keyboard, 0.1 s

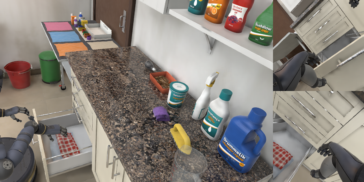R -375 1113 1023, 20 97 14, 79 -24 56, 63, tips 15 8 125, 21 86 125, 4 85 126, -12 86 122, -28 88 109. L -721 1234 1296, 55 79 28, -70 62 -36, 62, tips 15 -9 125, 21 -86 125, 4 -85 125, -13 -86 122, -28 -88 109. Base. Camera 1509, 7 56 82, 99 -12 0

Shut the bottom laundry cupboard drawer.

R> d1 r1 s4 l1 x1 L> a1 f11 s1 i1 l1
